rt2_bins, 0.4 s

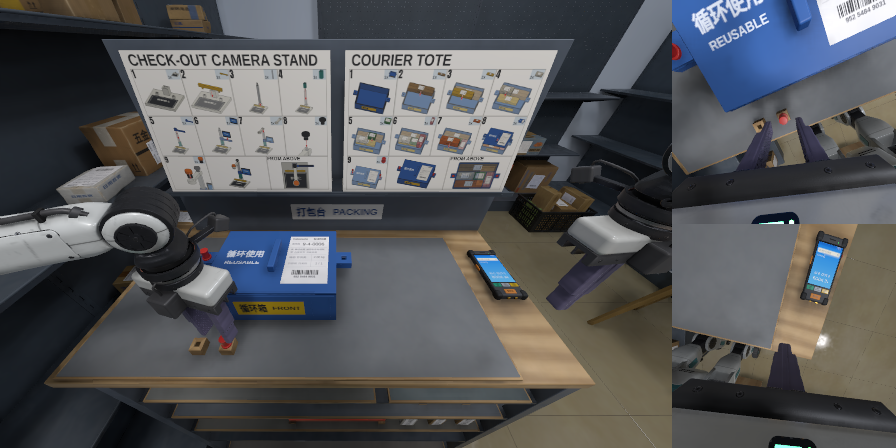R 378 -383 166, 0 0 -100, 10 -99 0, 0. L 363 221 91, 0 0 -100, -26 -97 0, 44. Base. Head 0 38. Camera 156 0 504, 79 0 -62, 0 -100 0

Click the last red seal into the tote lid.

0 128 128 128 128 128 128 255 128 128 116 128 128 128 168 128 128 128 128 128
